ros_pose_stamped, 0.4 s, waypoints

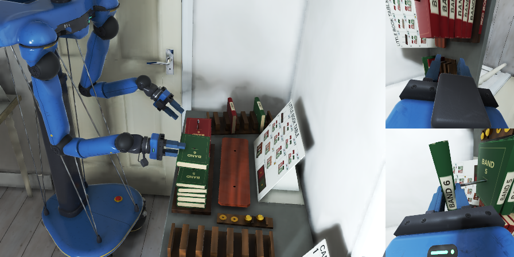R 609 -144 255, 95 29 -8, -8 -2 -100, 28. L 431 228 158, 81 0 -58, -58 0 -81, 43. Base. Camera 1097 -1289 1209, -30 77 -57, 93 37 2
right_pose: {position: {x: 0.6091, y: -0.1445, z: 0.2549}, orientation: {x: -0.590, y: 0.437, z: -0.402, w: 0.547}}
right_gripper: {position: 0.0278}
left_pose: {position: {x: 0.4305, y: 0.2282, z: 0.1582}, orientation: {x: -0.629, y: 0.629, z: -0.325, w: 0.323}}
left_gripper: {position: 0.0425}
base: {forward: 0.0000, left: 0.0000, turn_left: 0.000}

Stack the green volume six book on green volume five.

right_pose: {position: {x: 0.6036, y: -0.1310, z: 0.2491}, orientation: {x: -0.569, y: 0.420, z: -0.420, w: 0.568}}
right_gripper: {position: 0.0000}
left_pose: {position: {x: 0.4304, y: 0.2282, z: 0.1582}, orientation: {x: -0.629, y: 0.629, z: -0.325, w: 0.323}}
base: {forward: 0.0001, left: 0.0001, turn_left: -0.001}
